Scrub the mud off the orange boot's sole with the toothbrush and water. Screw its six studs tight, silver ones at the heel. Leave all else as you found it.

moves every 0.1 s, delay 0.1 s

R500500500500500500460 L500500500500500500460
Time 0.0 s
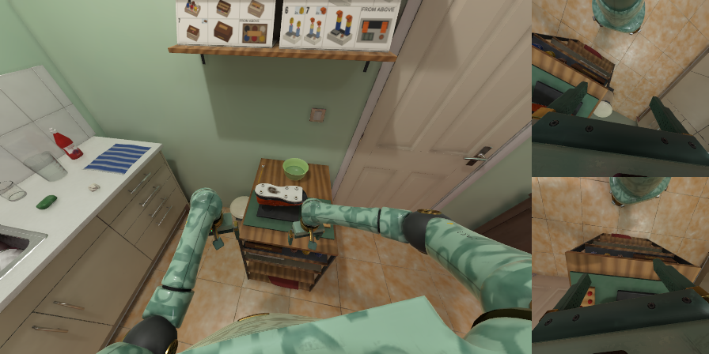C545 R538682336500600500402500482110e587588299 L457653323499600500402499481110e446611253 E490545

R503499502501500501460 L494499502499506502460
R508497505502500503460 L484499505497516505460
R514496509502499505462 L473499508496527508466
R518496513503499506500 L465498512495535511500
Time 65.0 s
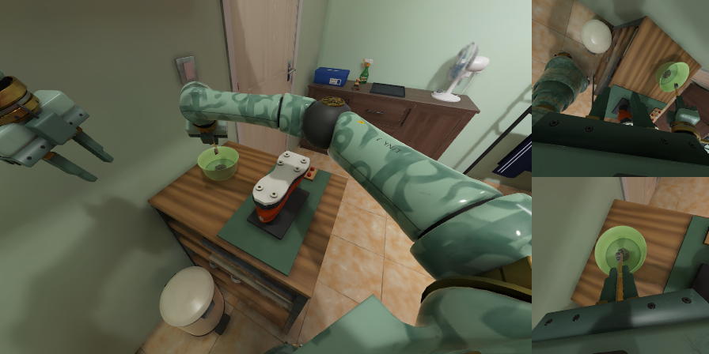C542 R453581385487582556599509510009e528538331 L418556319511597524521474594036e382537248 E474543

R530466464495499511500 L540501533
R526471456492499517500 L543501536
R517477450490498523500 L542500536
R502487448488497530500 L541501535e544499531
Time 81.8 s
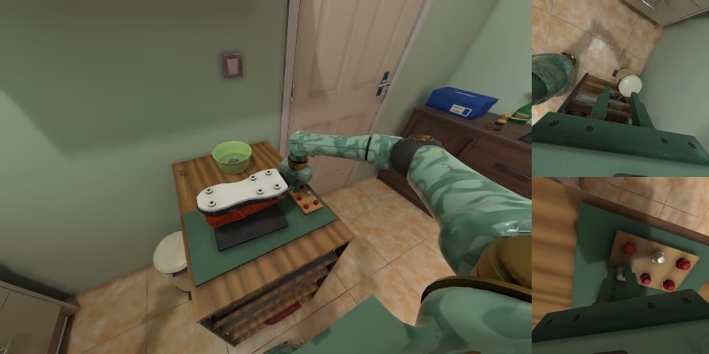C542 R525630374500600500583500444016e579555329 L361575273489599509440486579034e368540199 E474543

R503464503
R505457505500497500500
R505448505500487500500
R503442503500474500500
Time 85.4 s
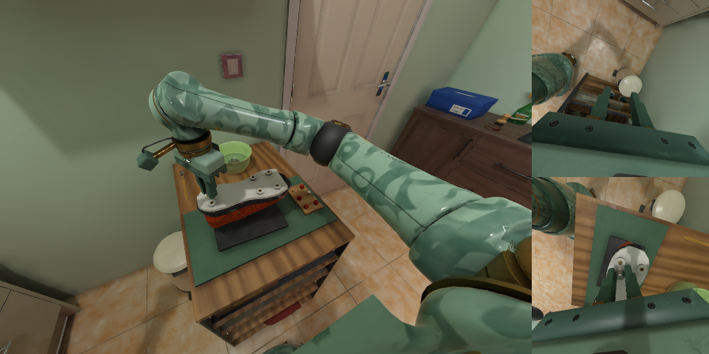C542 R463582325500600500419500559016e532549332 L361575273489599509440486579034e368540199 E474543

R499513498
R500509499
R501506499
R501506499
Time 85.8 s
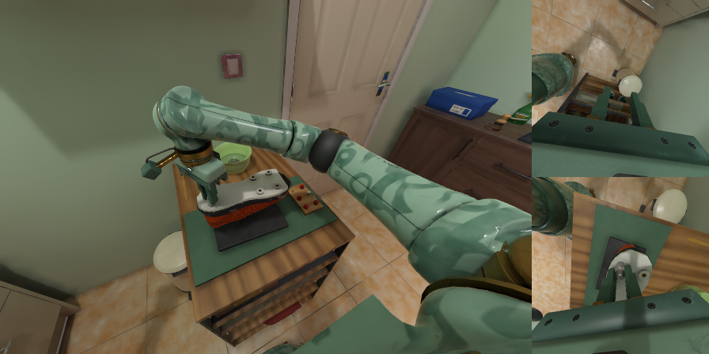C542 R463588324500600500419500559016e532554331 L361575273489599509440486579034e368540199 E474543

R500504500
R501502500501504500500
R501500500501524500500
R501500500500547500500
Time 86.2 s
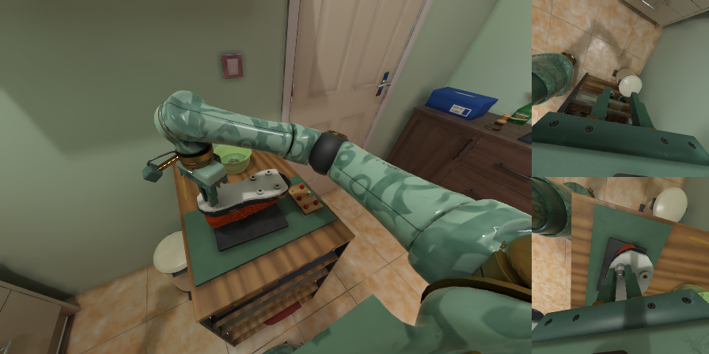C542 R463589324500600500428500570016e533553331 L361575273489599509440486579034e368540199 E474543

R501500500500558500500e504483504
R501500500500561500500
R501500500500561500500
R501500500500560500500
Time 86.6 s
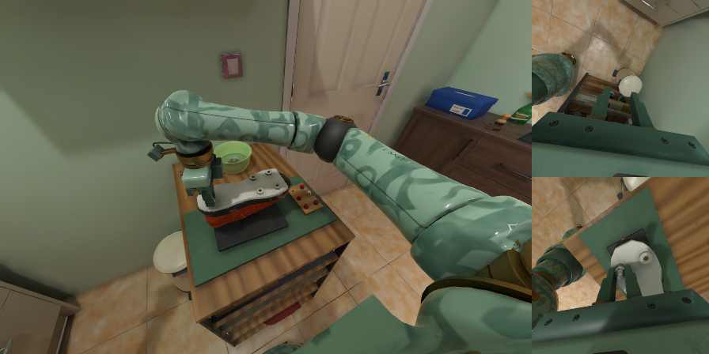C542 R463588324500600500497500600016e534547333 L361575273489599509440486579034e368540199 E474543

R501500500500560500500
R500500500500561500500
R500500499500560500500
R500500499500559500500
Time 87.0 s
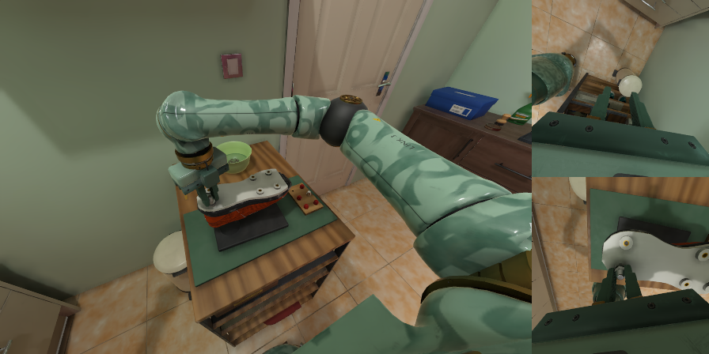C542 R463588324500600500583500555016e535536333 L361575273489599509440486579034e367540199 E474543

R500500499499559500500
R500500499499561500500
R500500499500560500500
R500500499500560500500
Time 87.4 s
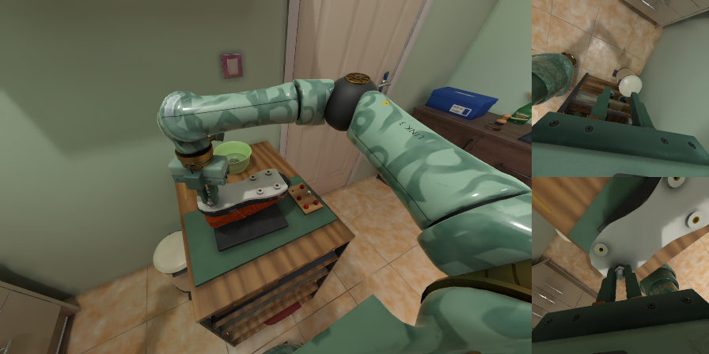C542 R463588324500600500595500470016e535527332 L361575273489599509440486579034e367540199 E474543

R500500499500559500500
R500500499500560500500
R500500499499560500500
R500499499499560501500
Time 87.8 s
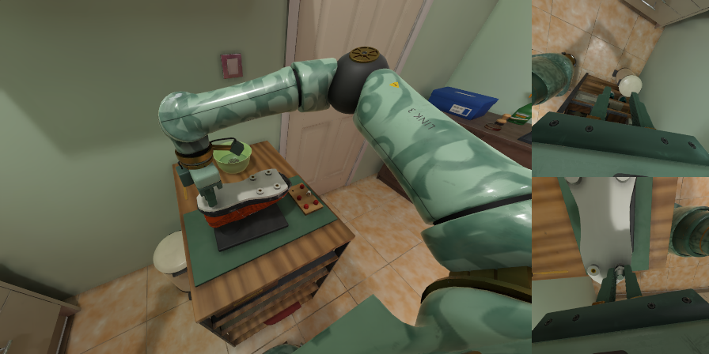C542 R463589324500600500546500411016e534520330 L361575273489599509440486579034e367540199 E474543

R499499499500560500500
R499499499500560500500
R499499499500561500500
R499498499500561500500
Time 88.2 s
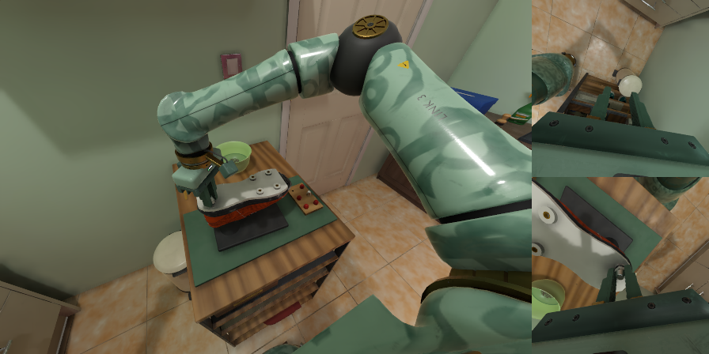C542 R463589324501600500449501414016e532509326 L361575273489599509440486579034e367540199 E474543

R499497500500560501500e497489494
R500497500500559501500e499496498
R500496500500560501500e501499500
R499496500500560501500e502499500
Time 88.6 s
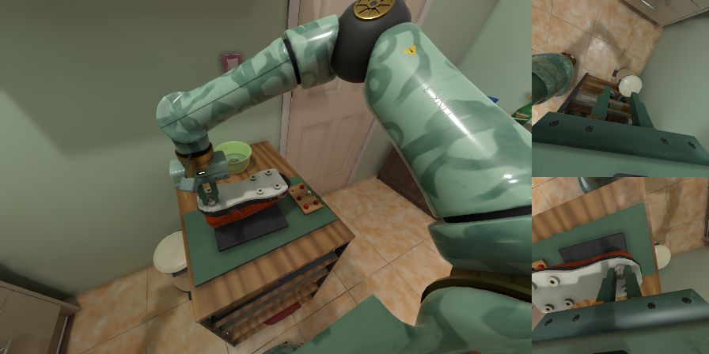C542 R463589324500600500403501474016e531506324 L361575273489599509440486579034e368540199 E474543

R499495500500561501500e500496498
R499494499500557501500e498490494
R500494500500535501500e498490494
R500494500500513501500
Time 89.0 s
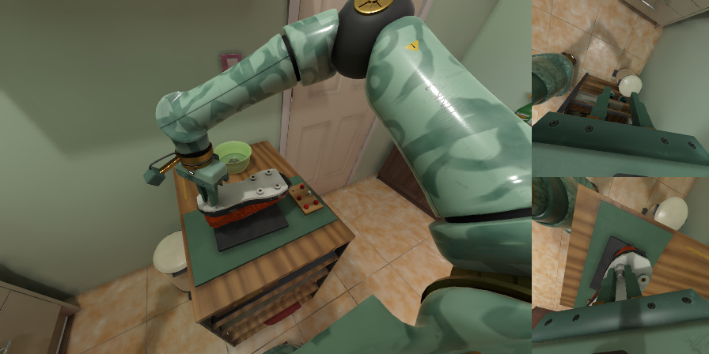C542 R463588324500600500416500554016e530505323 L361575273489599509440486579034e368540199 E474543

hold
hold
R500496499500500500510
R500497499
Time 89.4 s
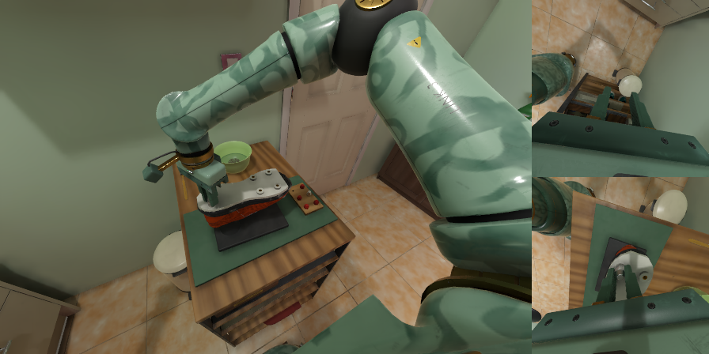C542 R463588324500600500419500558016e530504322 L361575273489599509440486579034e368540199 E474543

hold
R501501500500495500500
R501502500500475500500
R501501500500453500500
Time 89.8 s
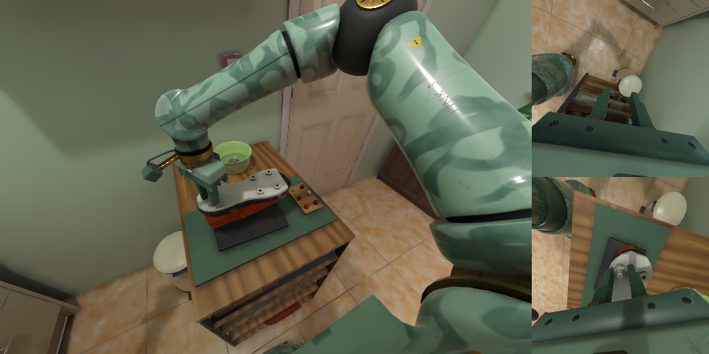C542 R463588324500600500411500545026e531505323 L361575273489599509440486579034e368540199 E474543

R501500499500442500500
R501500500501439500500
R500500500501441500500
R500500499500441500500
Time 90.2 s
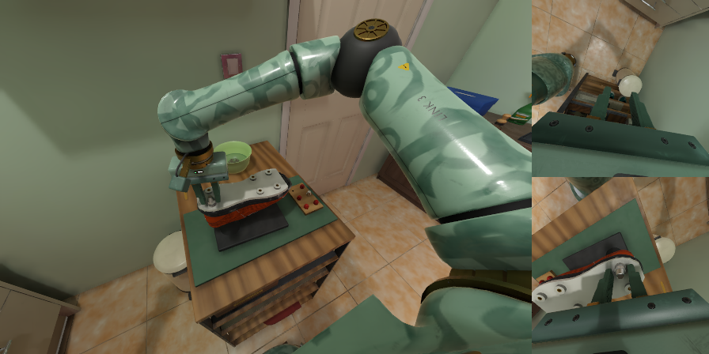C542 R463588324500600500404500470026e533512327 L361575273489599509440486579034e368540199 E474543

R501500500500440500500
R501500500500440500500
R500500499501441500500
R500500499501440500500
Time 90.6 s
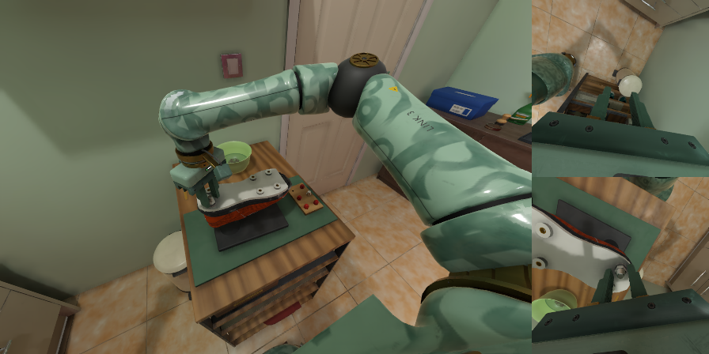C542 R463588324500600500464500407026e535522331 L361575273489599509440486579034e368540199 E474543

R500500499501440500500
R501500500500439500500
R501500500500440500500
R500500500501440500500
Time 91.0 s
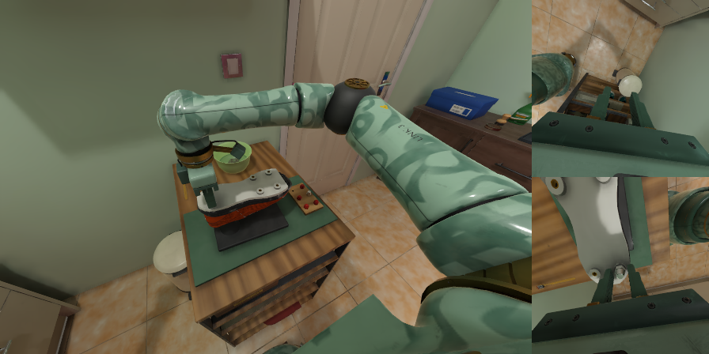C542 R463588324500600500559500419026e536533333 L361575273489599509440486579034e368540199 E474543

R500500499501440500500
R500500499501439500500
R501500500500440500500
R501500500500440500500
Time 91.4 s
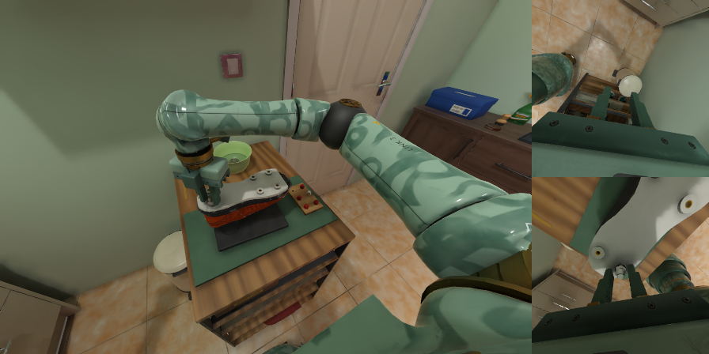C542 R463588324500600500600500496026e535542333 L361575273489599509440486579034e368540199 E474543

R500500499501440500500
R500500499501439500500e495522497
R500500499500440500500
R501500500500441500500
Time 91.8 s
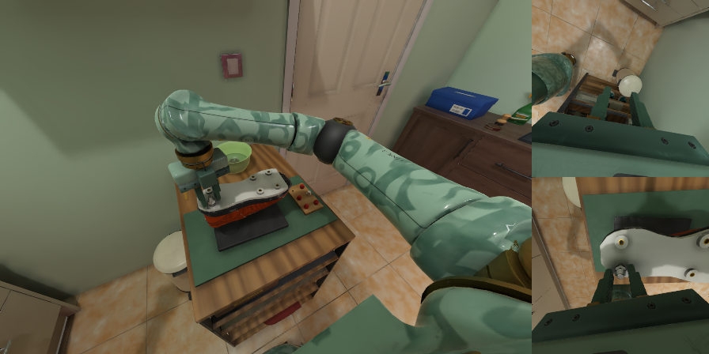C542 R463588324500600500573500568026e534548332 L361575273489599509440486579034e368540199 E474543

R501499500501440500500
R500499499501440500500e497508497
R500500499500441500500e499500499
R500500500500440500500
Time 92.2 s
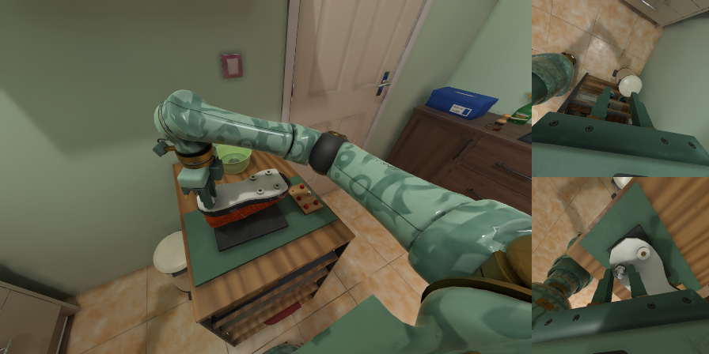C542 R463588324500600500481500598026e532555331 L361575273489599509440486579034e368540199 E474543

R501500500500440500500
R501500500500444500500
R500500499500465500500
R500500499501487500474
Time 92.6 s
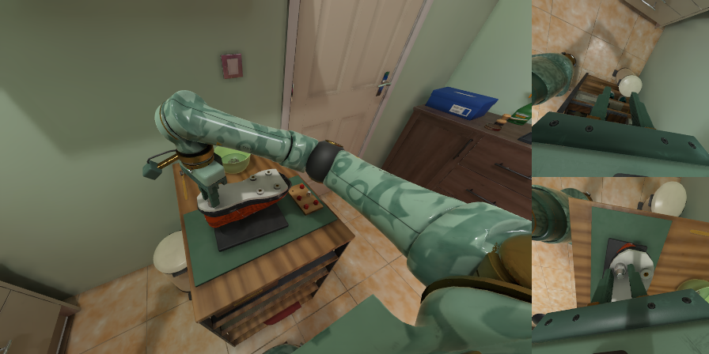C542 R463589324500600500420500559026e531560329 L361575273489599509440486579034e368540199 E474543

hold
hold
hold
hold
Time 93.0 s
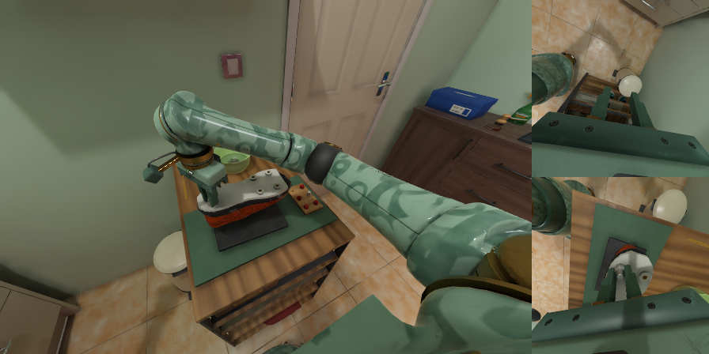C542 R463589324500600500419500558016e530560329 L361575273489599509440486579034e368540199 E474543

hold
R501499500500525500500
R501499500500550500500
R501499500500560500500
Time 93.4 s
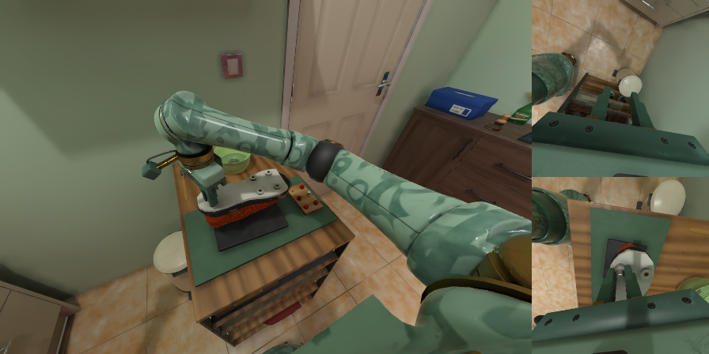C542 R463589324500600500435500576016e531559330 L361575273489599509440486579034e368540199 E474543

R501499500500561500500
R501499500499561500500e505481505
R501499500499560500500
R500499500500560500500
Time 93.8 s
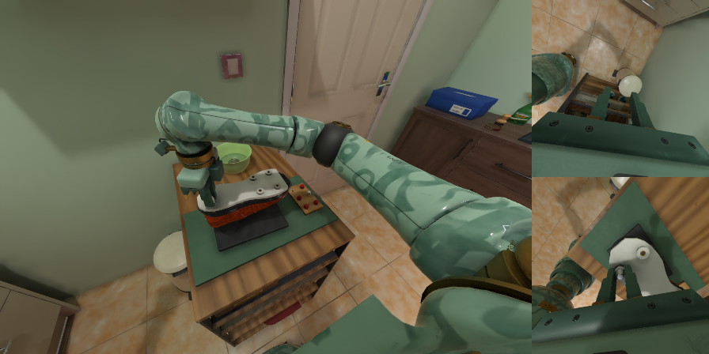C542 R463588324500600500519500598016e534550332 L361575273489599509440486579034e368540199 E474543

R500499500500560500500
R500499500500560500500
R500499500500560500500
R500499499500561500500
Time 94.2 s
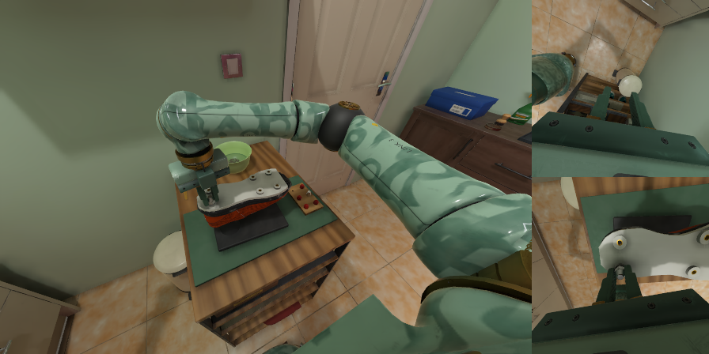C542 R463588324500600500589500546016e535541333 L361575273489599509440486579034e368540199 E474543

R500499499500560500500
R500499499499561500500
R500499499499560500500
R500499499500560500500
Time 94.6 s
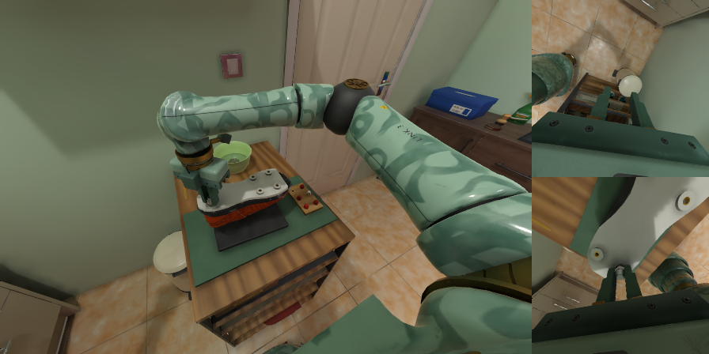C542 R463589324500600500591500459016e535531333 L361575273489599509440486579034e368540199 E474543

R500499499500559500500
R500499499499559500500
R500499499499560500500
R500499499500560500500
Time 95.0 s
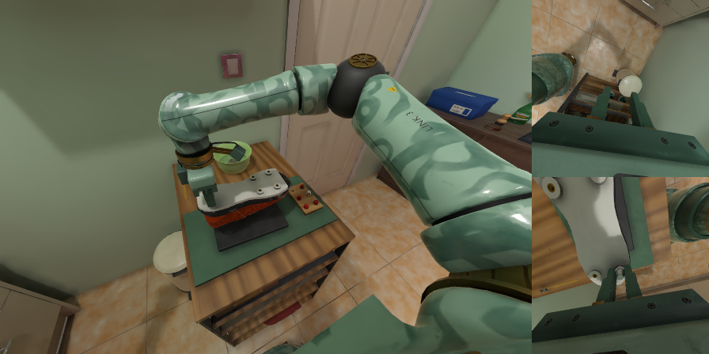C542 R463589324500600500514500401016e534520330 L361575273489599509440486579034e368540199 E474543

R500499499500560500500
R500499499500560500500
R500499499499560500500
R499499499499560500500
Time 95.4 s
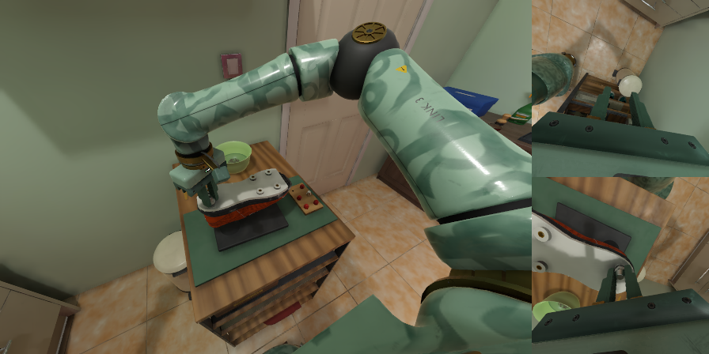C542 R463589324500600500440500420016e533513328 L361575273489599509440486579034e368540199 E474543

R499499499500560500500
R500499500500560501500e497489494
R500499500500560500500e500498499
R500499500500560500500e500500500
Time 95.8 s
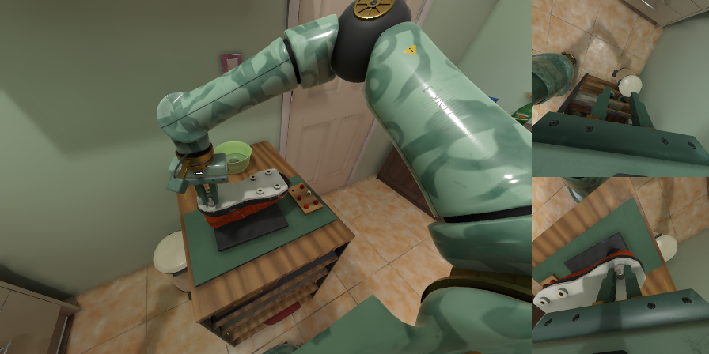C542 R463589324500600500400500497016e531506324 L361575273489599509440486579034e368540199 E474543

R500500499500556501500
R500499499500535501500
R500499499500513500510
hold
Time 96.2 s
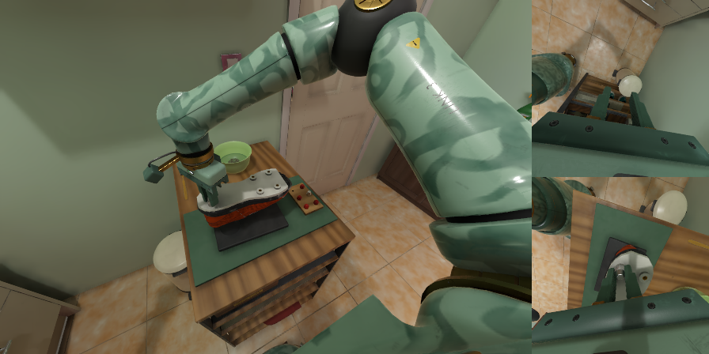C542 R463589324500600500419500559026e530504322 L361575273489599509440486579034e368540199 E474543

R500499500
hold
hold
hold
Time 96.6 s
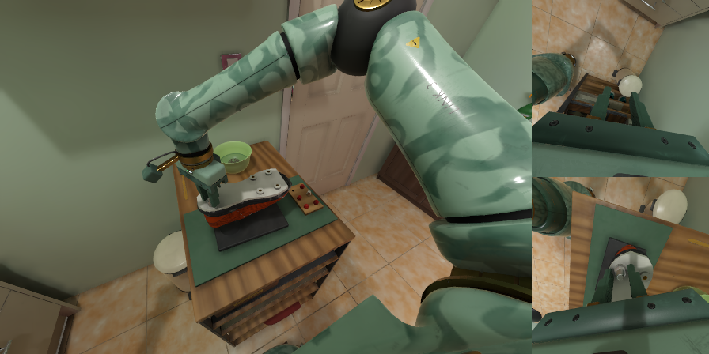C542 R463588324500600500419500558026e530504322 L361575273489599509440486579034e368540199 E474543

R500500500500475500500
R501500500500450500500
R501500500500441500500
R501500500501440500500
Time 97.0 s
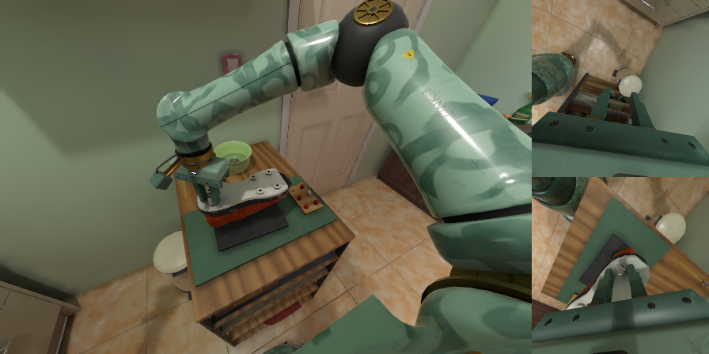C542 R463589324500600500401500515026e531508325 L361575273489599509440486579034e368540199 E474543

R500500499501441500500
R500500499500440500500
R500500500500440500500
R501500500500439500500
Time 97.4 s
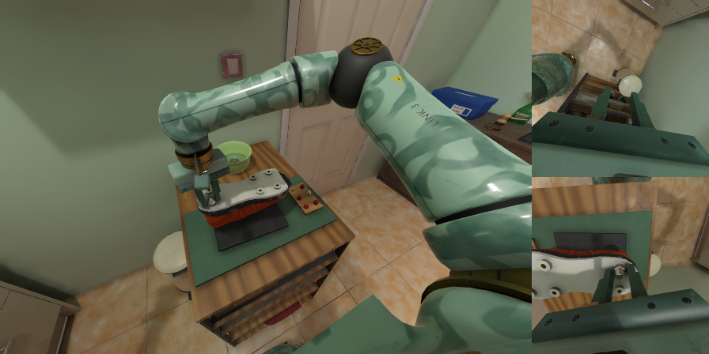C542 R463589324500600500426500432026e534517329 L361575273489599509440486579034e368540199 E474543

R501500499500439500500
R501500500501441500500
R500500500501440500500
R500500499500439500500
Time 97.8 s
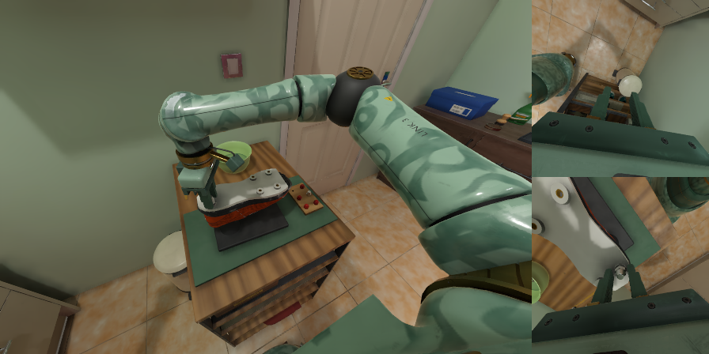C542 R463589324500600500518500402026e536529332 L361575273489599509440486579034e368540199 E474543

R500500499500439500500
R501500500501440500500
R501500500501440500500
R500500500500441500500
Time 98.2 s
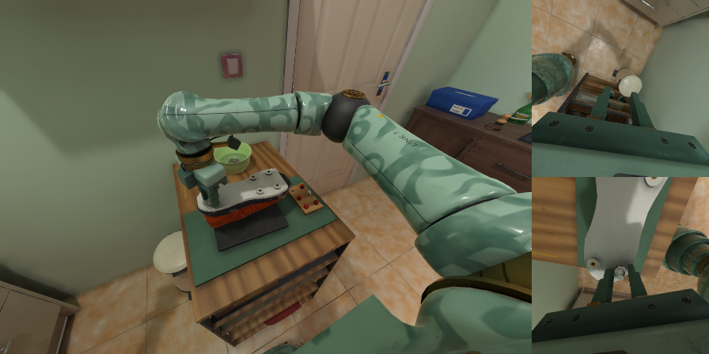C542 R463589324500600500583500444026e536536333 L361575273489599509440486579034e368540199 E474543

R500500499500441500500
R500500499501439500500
R500500499501440500500
R500500500500440500500e497522497
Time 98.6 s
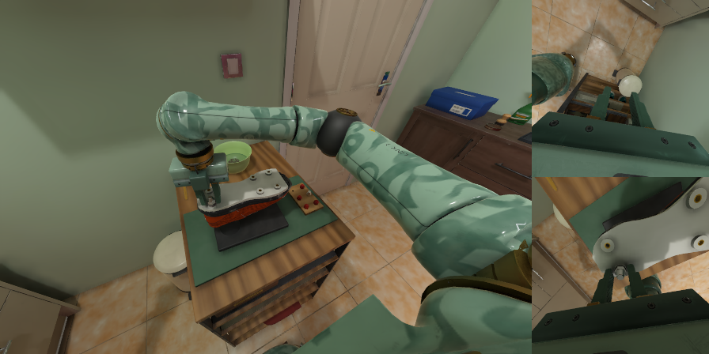C542 R463589324500600500596500529026e535544333 L361575273489599509440486579034e368540199 E474543

R501500500500440500500
R501500499501440500500e495523495
R500500499501440500500
R500500500500440500500e498508498
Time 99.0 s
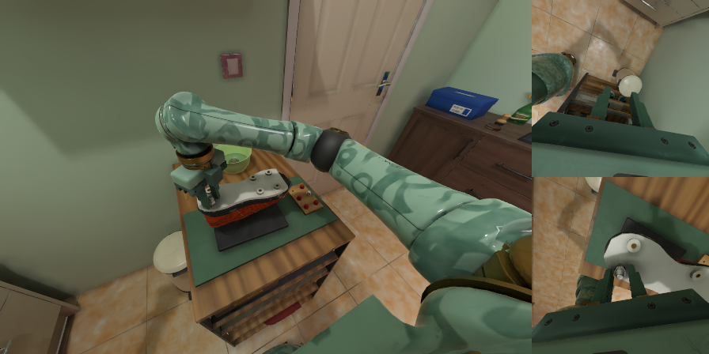C542 R463589324500600500526500597026e532556331 L361575273489599509440486579034e368540199 E474543

R500500500500440500500e500499500
R501499500500441500500
R501500499500440500500
R500500499500444500500
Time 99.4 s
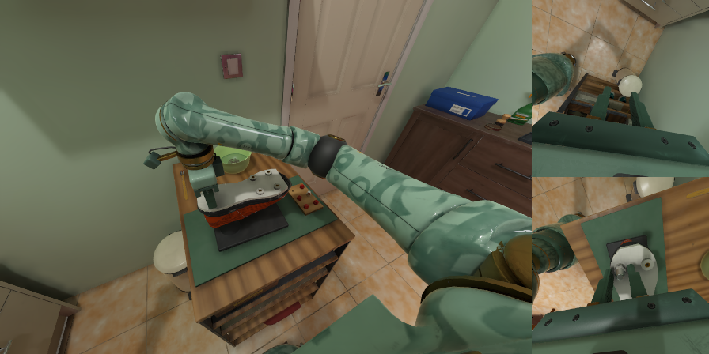C542 R463589324500600500450500587026e532557331 L361575273489599509440486579034e368540199 E474543

R500500499500465500500
R500500500500487500474
hold
hold
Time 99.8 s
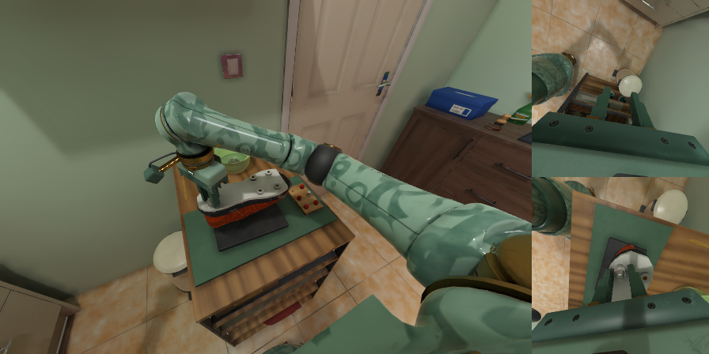C542 R463589324500600499418500558016e530561329 L361575273489599509440486579034e368540199 E474543

hold
hold
hold
R501500500501525500500
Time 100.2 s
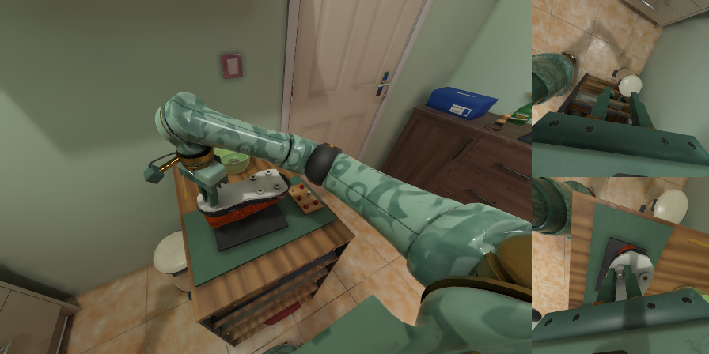C542 R463589324500600500419500558016e530561329 L361575273489599509440486579034e368540199 E474543

R500500500500550500500
R500500500500559500500
R500500500500560500500
R500500500500560500500
